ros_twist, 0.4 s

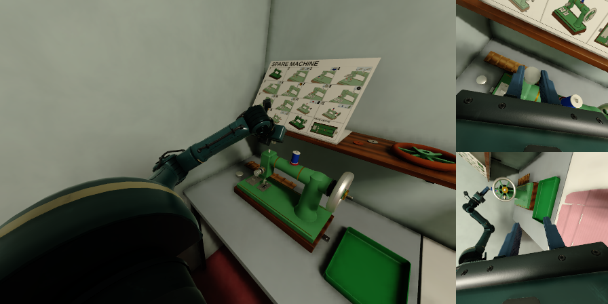R 502 -362 1031, 26 90 -35, 40 -44 -80, 39. L 581 369 1114, 81 19 -56, 24 -97 1, 26. Base. Head 50 29. Camera 88 69 1356, 57 67 -48, 76 -65 0

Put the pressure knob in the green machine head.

right_twist: {linear: {x: 0.000, y: 0.000, z: 0.000}, angular: {x: 0.00, y: 0.00, z: 0.00}}
right_gripper: {position: 0.039}
left_twist: {linear: {x: -0.002, y: 0.024, z: -0.049}, angular: {x: 0.00, y: 0.04, z: 0.04}}
left_gripper: {position: 0.017}
cmd_vel: {linear: {x: 0.000, y: 0.000}, angular: {z: 0.000}}
head: {pan: 0.00, tilt: 0.00}
